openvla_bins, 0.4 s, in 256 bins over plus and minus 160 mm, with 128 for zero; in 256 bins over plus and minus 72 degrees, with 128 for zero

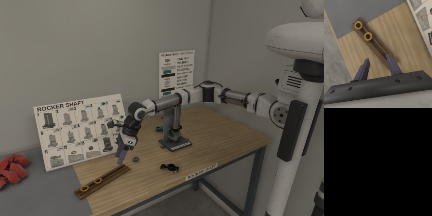R -186 216 959, -38 91 19, -33 -32 89, 48. Base. Camera 654, 1 -93 -38

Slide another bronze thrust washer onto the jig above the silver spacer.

81 150 98 127 100 127 111 128 128 128
